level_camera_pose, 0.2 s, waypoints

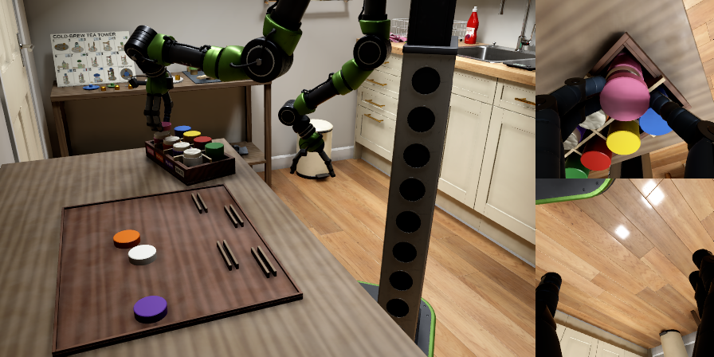R 160 648 1592, 7 99 14, -93 2 36, 126, tips 0 -75 146, 12 74 147, -12 74 147. L -307 385 1314, -2 100 -4, 25 4 97, 41, tips 0 31 144, 12 -26 146, -12 -29 147. Base. Camera 1308, 0 39 92, 100 0 0
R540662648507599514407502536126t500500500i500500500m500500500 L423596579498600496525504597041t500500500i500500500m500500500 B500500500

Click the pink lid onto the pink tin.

L422598578499600496525504597026t500478494i500519494m500521494
